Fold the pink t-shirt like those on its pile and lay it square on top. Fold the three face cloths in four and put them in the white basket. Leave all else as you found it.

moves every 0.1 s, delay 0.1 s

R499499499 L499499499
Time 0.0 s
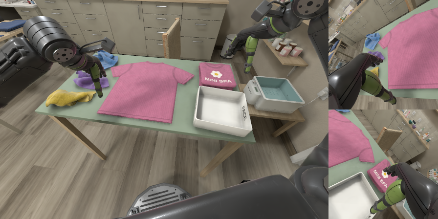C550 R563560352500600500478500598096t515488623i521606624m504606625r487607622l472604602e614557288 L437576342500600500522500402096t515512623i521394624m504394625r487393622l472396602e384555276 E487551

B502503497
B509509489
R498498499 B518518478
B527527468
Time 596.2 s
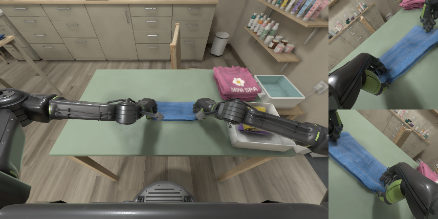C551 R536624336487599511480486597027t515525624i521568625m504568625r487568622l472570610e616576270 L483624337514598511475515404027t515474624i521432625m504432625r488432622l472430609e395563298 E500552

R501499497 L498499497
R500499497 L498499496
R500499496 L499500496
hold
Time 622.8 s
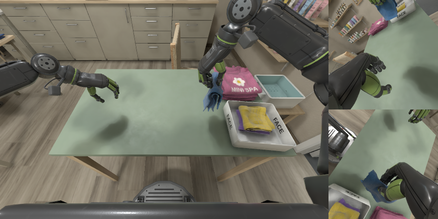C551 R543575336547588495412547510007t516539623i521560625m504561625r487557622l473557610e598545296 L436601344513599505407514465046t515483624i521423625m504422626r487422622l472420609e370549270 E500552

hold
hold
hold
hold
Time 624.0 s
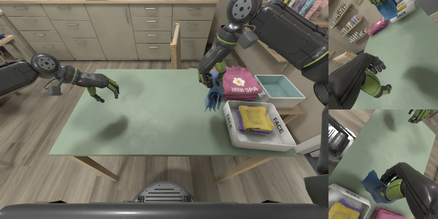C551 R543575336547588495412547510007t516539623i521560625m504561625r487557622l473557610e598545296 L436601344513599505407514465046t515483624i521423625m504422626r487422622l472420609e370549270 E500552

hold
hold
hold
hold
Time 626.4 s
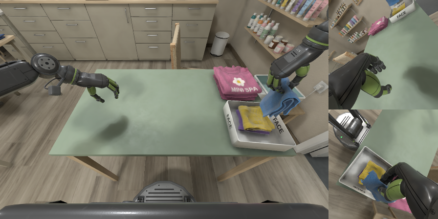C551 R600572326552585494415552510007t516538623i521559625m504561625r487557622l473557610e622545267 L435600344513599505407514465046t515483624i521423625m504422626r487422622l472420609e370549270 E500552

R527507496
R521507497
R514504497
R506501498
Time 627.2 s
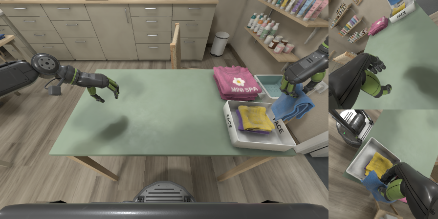C551 R614576325553585494416553510007t516538623i521559625m504561625r487557622l473557610e624547261 L435601344513599505407514465046t515483624i521423625m504422626r487422622l472420609e370549270 E500552

hold
hold
hold
hold
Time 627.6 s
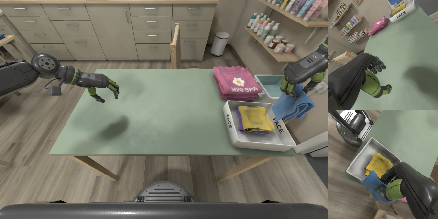C551 R614576325553585494416553510007t516538623i521559625m504561625r487557622l473557610e624546261 L435601344513599505407514465046t515483624i521423625m504422626r487422622l472420609e370549270 E500552

hold
hold
hold
hold
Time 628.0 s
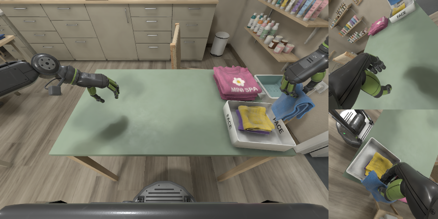C551 R614576325553585494416553510007t516538623i521559625m504561625r487557622l473557610e624546261 L435601344513599505407514465046t515483624i521423625m504422626r487422622l472420609e370549270 E500552

R500503499
R499507499
R498511499500499500500
R497513499
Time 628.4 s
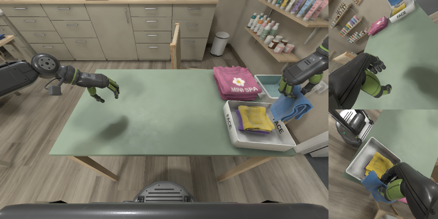C551 R614578325553585494416553510007t516538623i521559625m504561625r487557622l473557610e625547260 L435601344513599505407514465046t515483624i521423625m504422626r487422622l472420609e370549270 E500552

R495513499500500501500
R492512498
R490511498501500502500
R489511499501500502500
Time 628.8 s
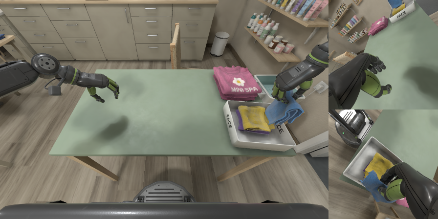C551 R611584325552585494415552509007t516538623i521559625m504561625r487557622l473557610e625548259 L435601344513599505407514465046t515483624i521423625m504422626r487422622l472420609e370549270 E500552

R489510499501500503500
R489509499500500503500
R490507499500500503500
R492504500501500503500
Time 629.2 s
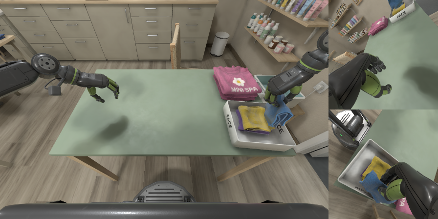C551 R606589325548587494413549509006t516539623i521560625m504561625r487557622l473557610e625550259 L435601344513599505407514465046t515483624i521423625m504422626r487422622l472420609e370549270 E500552

R496501499
hold
R499499499
hold
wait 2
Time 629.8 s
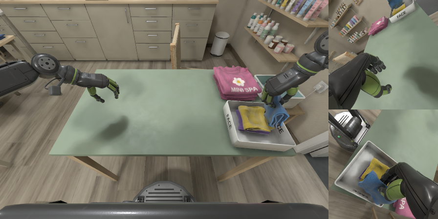C551 R605590325546589495412547510006t516539623i521560625m504561625r487557622l473557610e625550258 L435601344513599505407514465046t515483624i521423625m504422626r487422622l472420609e370549270 E500552

hold
R499498499
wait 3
R498501499500500501500
R495504499500500502500
R492507499500500504500
R491508499500500506500
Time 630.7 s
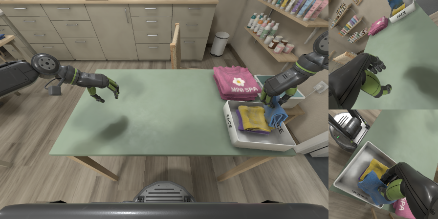C551 R603591325545589495411545510006t516539623i521560625m504561625r487557622l473557610e625551258 L435601344513599505407514465046t515483624i521423625m504422626r487422622l472420609e370549270 E500552

R490509499501500506500
R490510499501501506500
R489509499501501506500
R489508499501500506500
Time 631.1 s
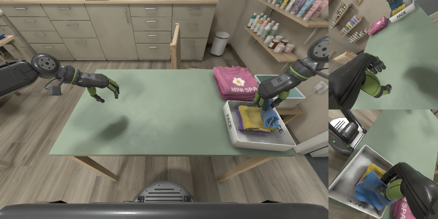C551 R599596325537593496408537510006t516539623i521560625m504561625r487557622l473557610e626552257 L435601344513599505407514465046t515483624i521423625m504422626r487422622l472420609e370549270 E500552

R489508499501500506500
R489509499501500507500i499486495
R490509499501500507500
R491508499501500507500r500498499
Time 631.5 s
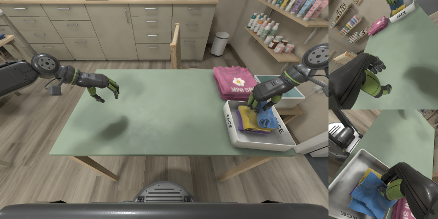C551 R594600325528596497405528511006t516539623i521560625m504561625r487557622l473557610e626553256 L435601344513599505407514465046t515483624i521423625m504422626r487422622l472420609e370549270 E500552

R492508499501500506500m500492497
R493507500501500506500
R495506499500500505500
R497504499500500503500
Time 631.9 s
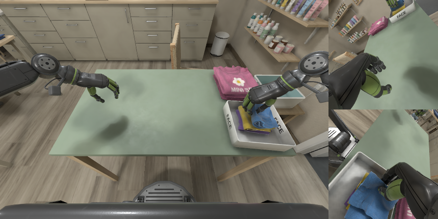C551 R590604325519598498402519511006t515540623i520560625m504562625r487557622l473557610e626554256 L435601344513599505407514465046t515483624i521423625m504422626r487422622l472420609e370549270 E500552

R498502499500500502500t502520492
hold
hold
Rr500497499l500499500
